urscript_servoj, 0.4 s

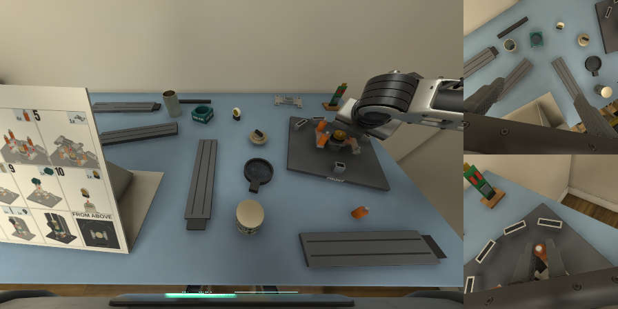R joints 101 66 -107 124 48 -92 105, 456 -357 72, 47 -48 -74, -72 -70 0, 17. L joints 135 38 -98 75 121 -103 -3, 464 197 361, 18 -18 -97, -71 -70 0, 110. Torso joints 294. Base. Head 0 50. Camera 117 0 363, 64 0 -77, 0 -100 0
servoj([1.7559, 1.1485, -1.8647, 2.1621, 0.8458, -1.6143, 1.8389]) # right
rq_move(215) # right
servoj([2.3546, 0.6601, -1.7163, 1.3037, 2.1171, -1.7891, -0.0562]) # left
rq_move(0) # left
set_torso([0.294])
set_base([0.000, 0.000, 0.0000])
set_head([0.0009, 0.8717])

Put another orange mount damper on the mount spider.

servoj([1.7560, 1.1496, -1.8643, 2.1631, 0.8457, -1.6146, 1.8388]) # right
rq_move(181) # right
servoj([2.3550, 0.6596, -1.7163, 1.3029, 2.1173, -1.7895, -0.0564]) # left
set_base([0.000, 0.000, 0.0001])
